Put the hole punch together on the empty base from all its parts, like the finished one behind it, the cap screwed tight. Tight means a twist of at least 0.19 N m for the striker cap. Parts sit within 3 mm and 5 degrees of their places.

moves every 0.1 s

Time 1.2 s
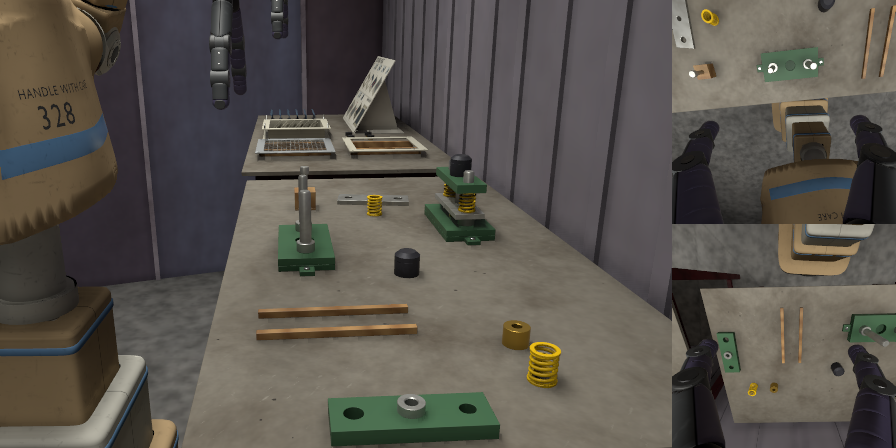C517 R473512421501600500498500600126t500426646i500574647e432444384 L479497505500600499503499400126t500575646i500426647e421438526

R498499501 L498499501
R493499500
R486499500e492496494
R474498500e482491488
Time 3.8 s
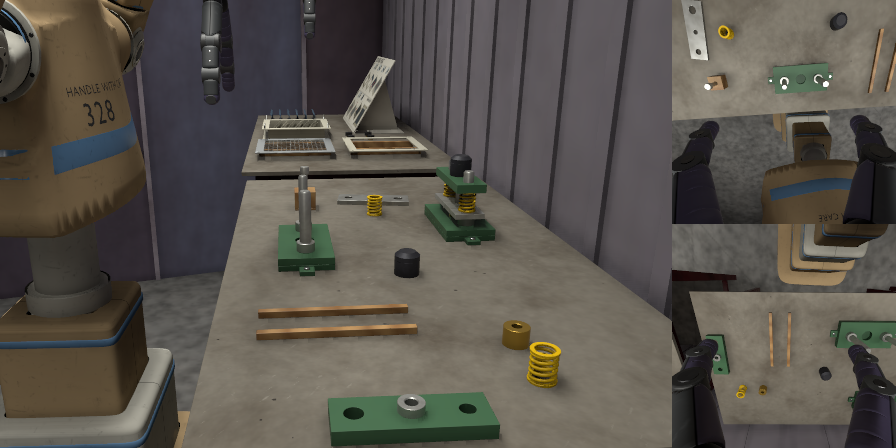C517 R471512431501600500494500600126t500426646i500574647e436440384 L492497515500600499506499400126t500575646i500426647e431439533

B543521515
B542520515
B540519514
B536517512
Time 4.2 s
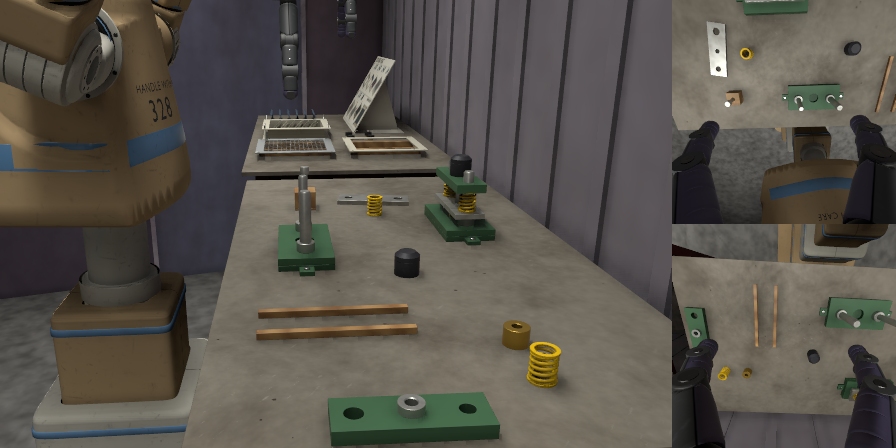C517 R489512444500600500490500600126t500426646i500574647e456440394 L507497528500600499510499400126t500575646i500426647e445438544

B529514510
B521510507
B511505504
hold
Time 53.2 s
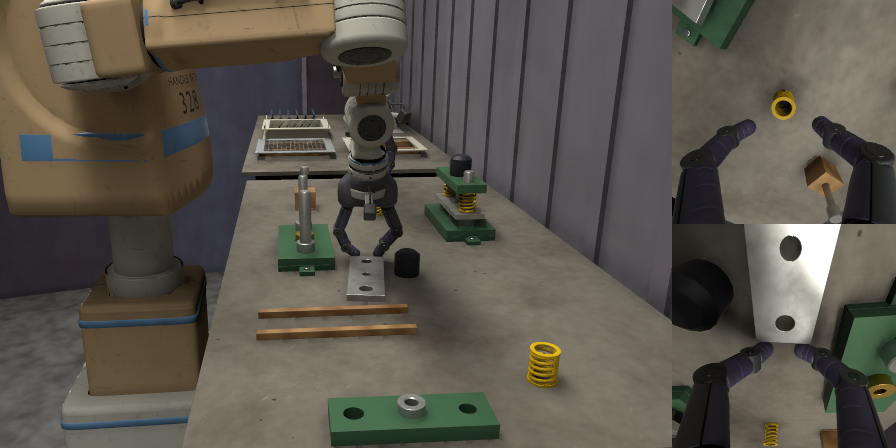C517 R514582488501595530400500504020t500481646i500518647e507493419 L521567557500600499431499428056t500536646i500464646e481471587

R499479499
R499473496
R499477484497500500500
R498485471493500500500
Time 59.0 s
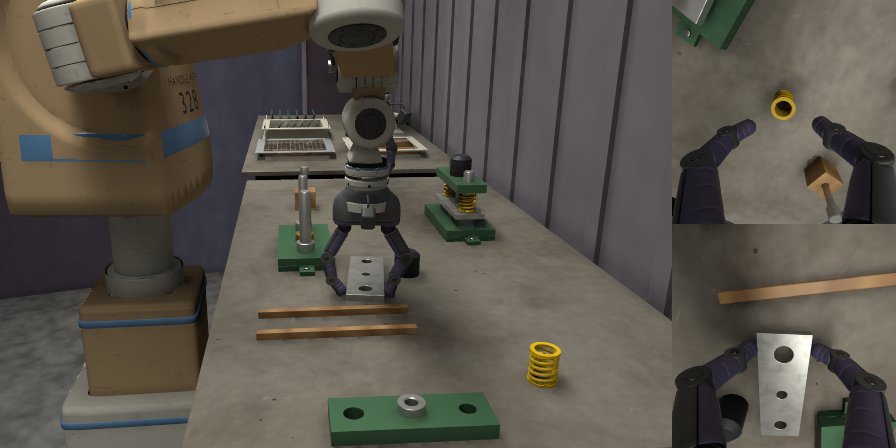C517 R512584453500600501400500506053t500464646i500534646e504488406 L521567557500600499431499428056t500536646i500464646e481471587

Rt500502500i500498500
Rt500515497i500481496
Rt500526492i500466488
Rt500532489i500456481
R498500500i500457481
Rt500531488i500456480
Rt500531489i500456481
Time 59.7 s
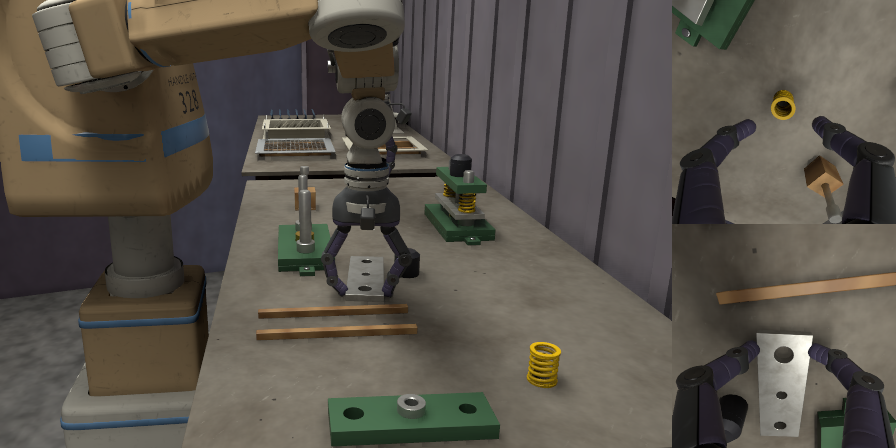C517 R512584453500600501400500506047t500468646i500532646e504488406 L521567557500600499431499428056t500536646i500464646e481471587

R499500500
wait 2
R499497499498500500500
R499495498496500500500
R499490494493499500500
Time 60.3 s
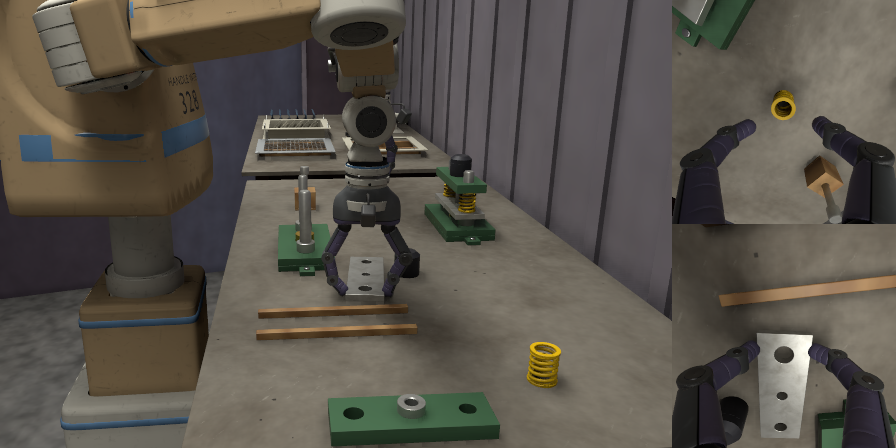C517 R512583452500600497400500506047t500468646i500532646e504488408 L521567557500600499431499428056t500536646i500464646e481471587

R499486490492499500500e499484513
R499489484494499500500e497483504
R498494480
R498496477500499500500
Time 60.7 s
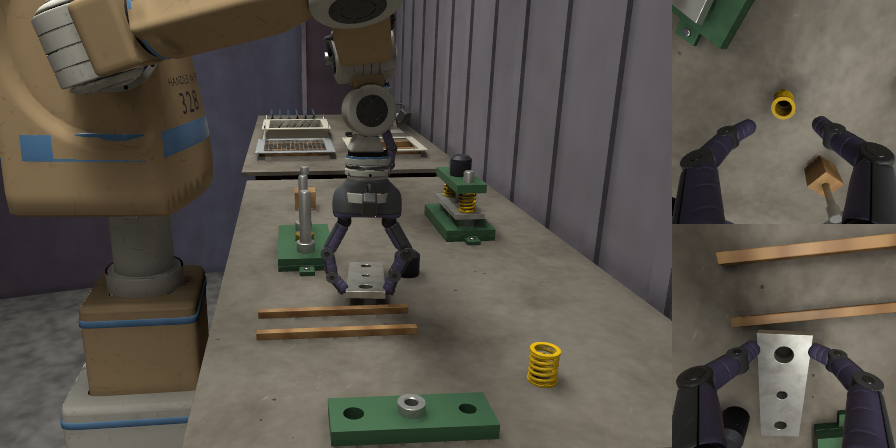C517 R512580445499600490400500505047t500468646i500532646e503482408 L521567557500600499431499428056t500536646i500464646e481471587

R498497475500498500500
R499497476
R498497477499498500500
R498498479
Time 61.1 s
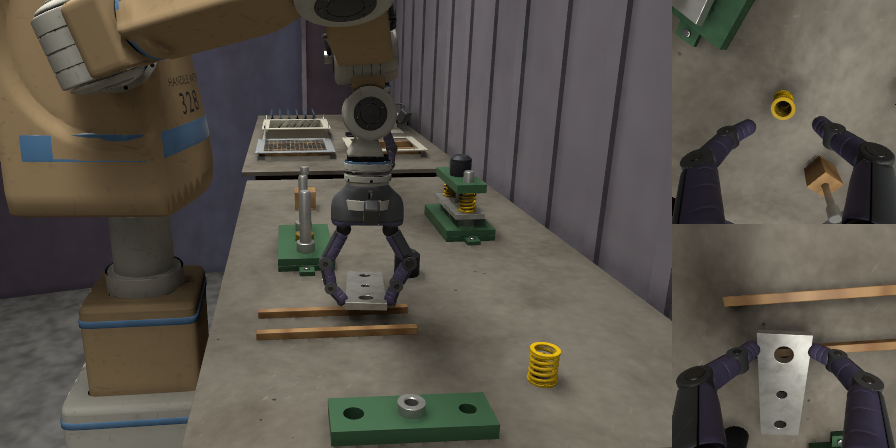C517 R511580435500600490400500502047t500468646i500532646e501482399 L521567557500600499431499428056t500536646i500464646e481471587

R498499483500498500500
R499500489
R499500494501500500500
hold
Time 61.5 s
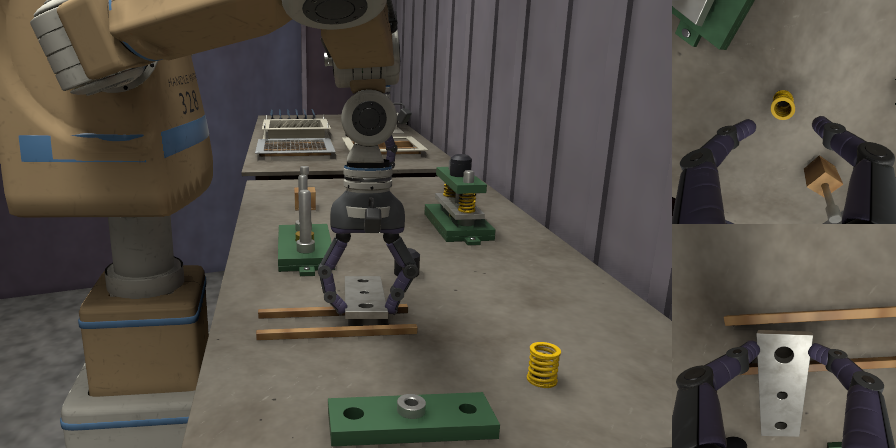C517 R511580431500600491400500501047t500468646i500532646e499483394 L521567557500600499431499428056t500536646i500464646e481471587

hold
hold
R499500500501500500500t500516496i500476493
Rt500499500i500499500
R498501500501500500500t500498500i500502500
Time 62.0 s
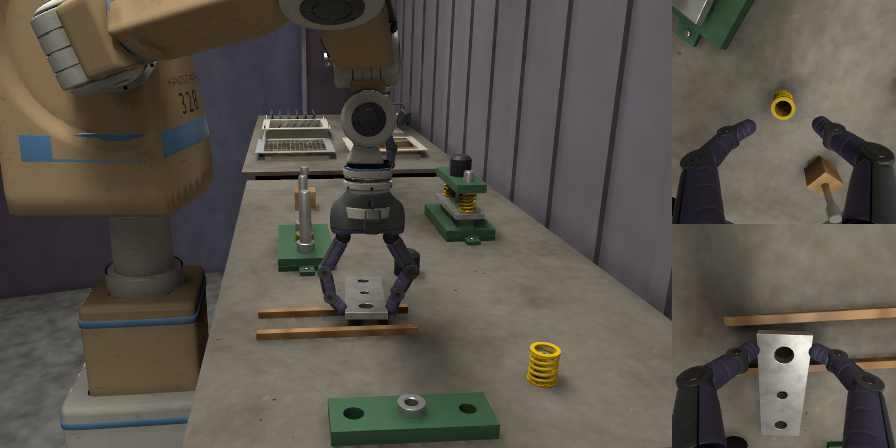C517 R511581431500600492400500501048t500467646i500533646e499483393 L521567557500600499431499428056t500536646i500464646e481471587

R498502500502500500500t500496500i500504500
R498503500t500495500i500505500
R499502500502500500500t500494500i500505500
Rt500497500
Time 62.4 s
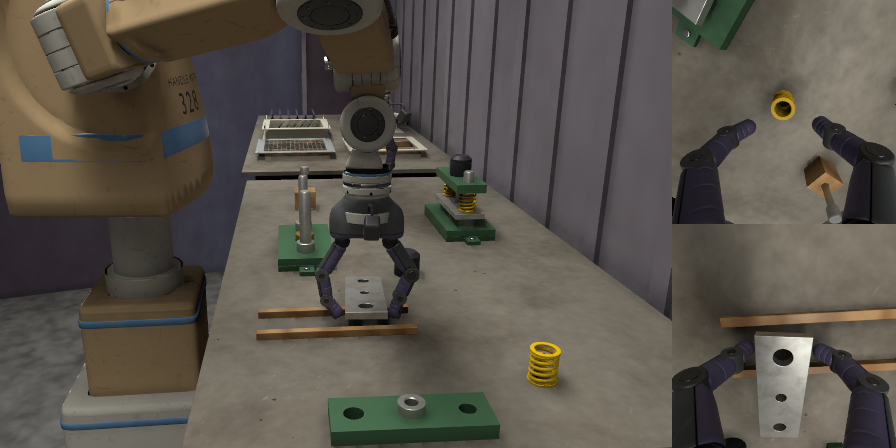C517 R511582431500600494400500501059t500461646i500537646e498484392 L521567557500600499431499428056t500536646i500464646e481471587

R499499500501500500500
hold
hold
Rt500505500i500495500
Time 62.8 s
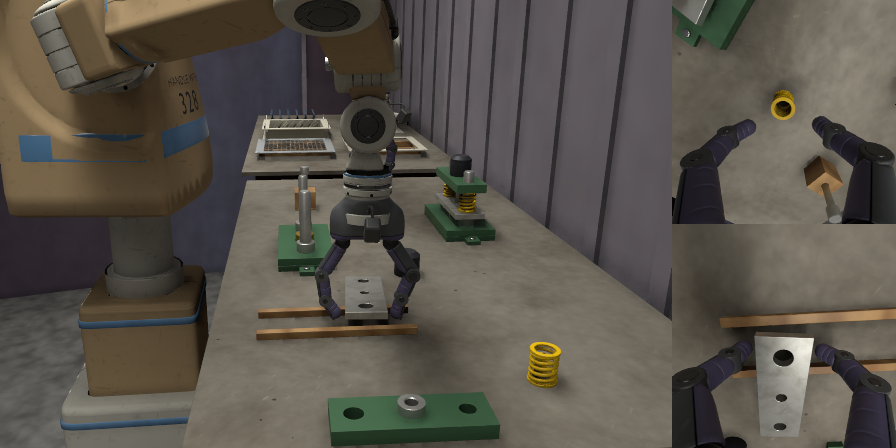C517 R511582431500600495400500501062t500460646i500539646e498484391 L521567557500600499431499428056t500536646i500464646e481471587

hold
Rt500505500
Rt500505500i500495500
hold
Rt500499500i500495500
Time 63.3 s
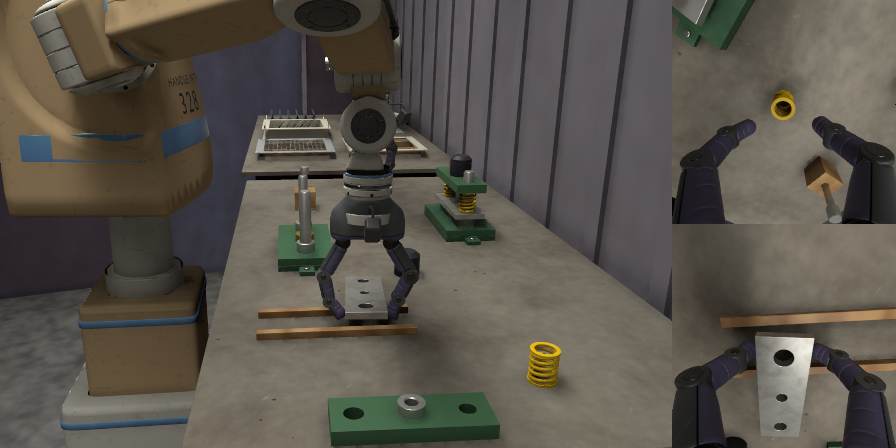C517 R511582431500600495400500501051t500465646i500533646e498484391 L521567557500600499431499428056t500536646i500464646e481471587

Rt500509499i500487498
Rt500520495i500473492
Rt500528491i500463486
hold
Rt500528491i500461485
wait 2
R498497501
R498494502
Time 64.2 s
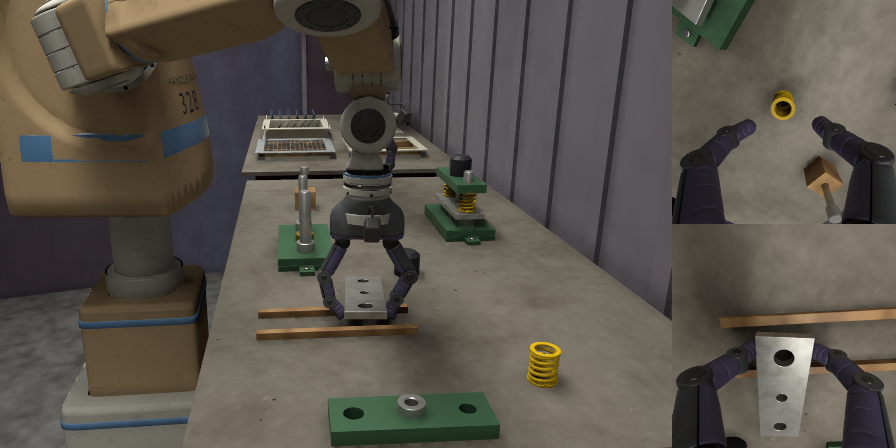C517 R511582431500600495400500501047t500468646i500532646e498484391 L521567557500600499431499428056t500536646i500464646e481471587

R499489503501500499500
R500484504
R499481504501500500500
R499478505501500500500
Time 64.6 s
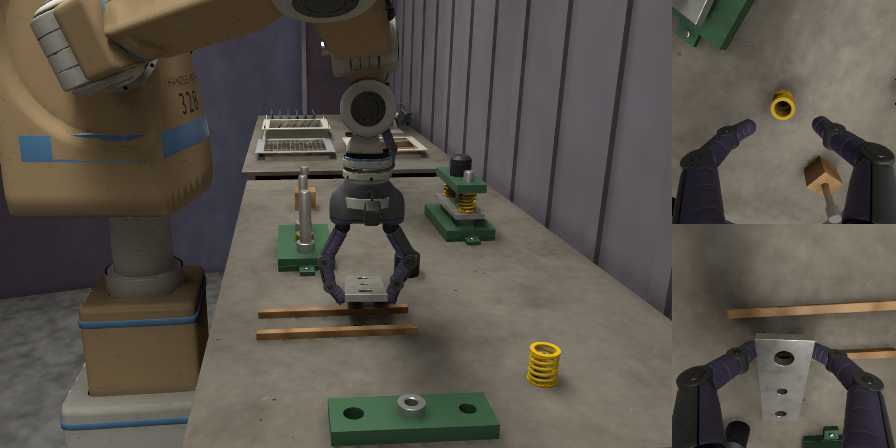C517 R511576432500600497400500501047t500468646i500532646e497481390 L521567557500600499431500428056t500536646i500464646e481471587

R499478506502500500500
R499480506
R499481507502500500500
R499480508
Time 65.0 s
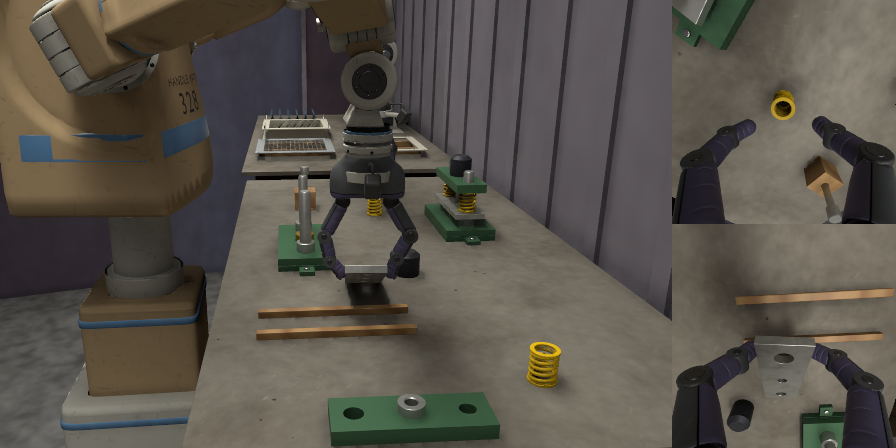C517 R511569435500600499400500501047t500468646i500532646e495477390 L521567557500600499431499428056t500536646i500464646e481471587

R499482507502500500500
R498485506
R498489504
R499492503501500499500
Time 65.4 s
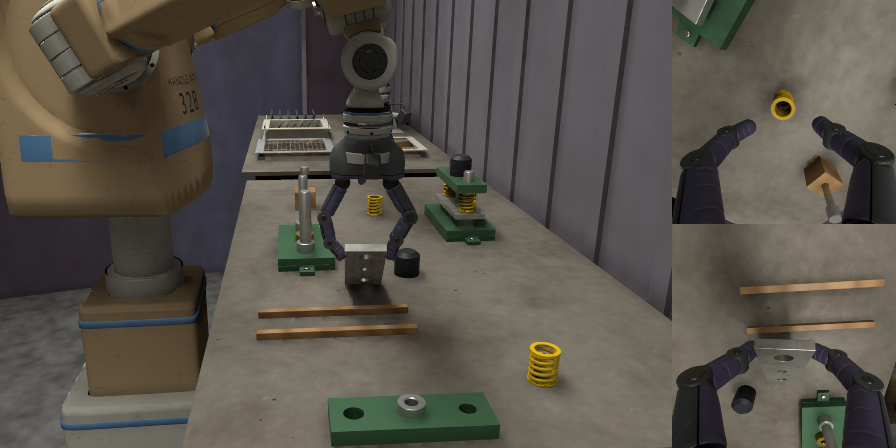C517 R511564437500600500400500501047t500468646i500532646e494474390 L521567557500600499431499428056t500536646i500464646e481471587

R499495502
hold
hold
hold
R499495501
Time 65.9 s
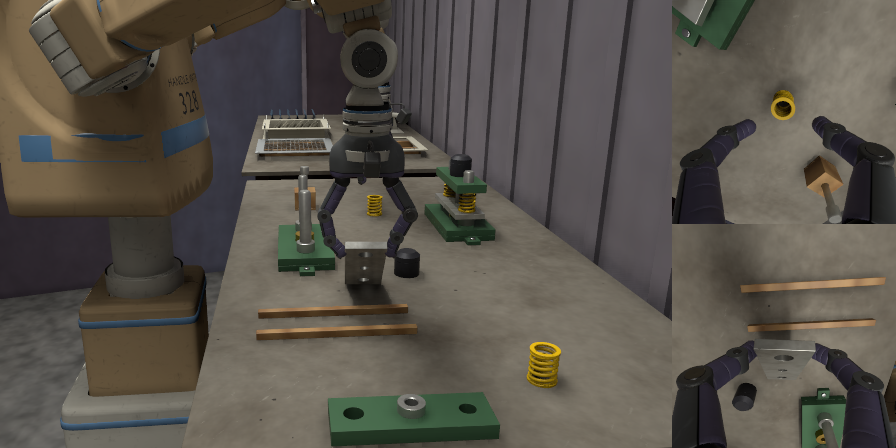C517 R511563438500600501400500501047t500468646i500532646e494474390 L521567557500600499431499428056t500536646i500464646e481471587

R499492502e497496504
R498487505e495489507
R498482507
R498477508500500500500
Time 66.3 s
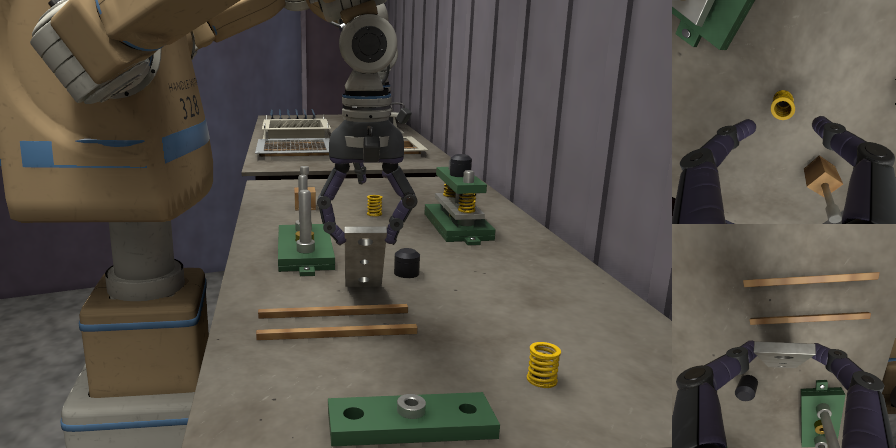C517 R511558440501600501400501501047t500468646i500532646e492470392 L521567557500600499431499428056t500536646i500464646e480472587

R498477507
R498475503
R498474499500499500500e489483501
R498477493e485481498
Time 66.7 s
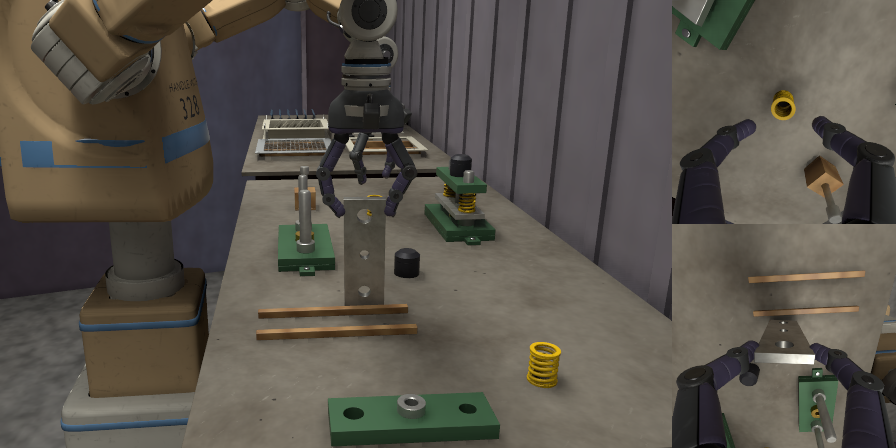C517 R511549440500600500400500500047t500468646i500532646e489464393 L521567557500600499431499428056t500536646i500464646e480472587

R499481488501498500500
R499487483
R500493479500498500500
R500496477
